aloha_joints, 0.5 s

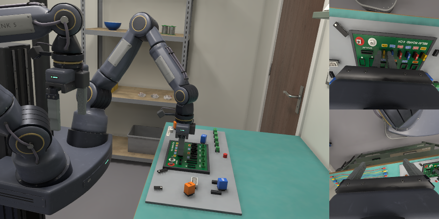R joints -35 -26 -11 115 -23 99 24, 219 -261 282, 0 0 -100, 0 100 0, 110. L joints -13 33 -4 107 -25 46 33, 439 157 41, 0 0 -100, -10 100 0, 16. Torso joints 500. Base. Camera 570 -862 526, -19 93 -30, 97 22 7
[-0.226, 0.573, -0.078, 1.874, -0.429, 0.800, 0.575, 0.15, -0.616, -0.460, -0.184, 2.014, -0.400, 1.732, 0.423, 1.00, 0.500, 0.000, 0.000, 0.000]

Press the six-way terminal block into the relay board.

[-0.206, 0.525, -0.070, 1.845, -0.413, 0.868, 0.526, 0.15, -0.616, -0.460, -0.184, 2.014, -0.400, 1.731, 0.423, 1.00, 0.500, 0.000, 0.000, 0.000]
